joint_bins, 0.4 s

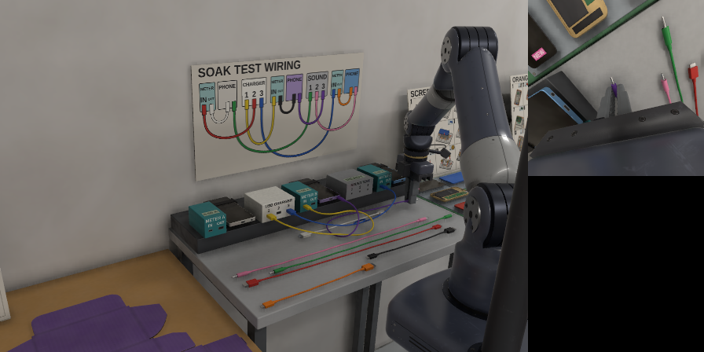R joints 33 50 76 0 54 70, 496 -279 28, 0 0 -100, -97 22 0, 8. Torso joints 524. Base. Camera -379 798 591, 78 -51 -35, -54 -84 1

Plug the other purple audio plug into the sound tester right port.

123 99 144 128 139 42 0 128 128 128 128
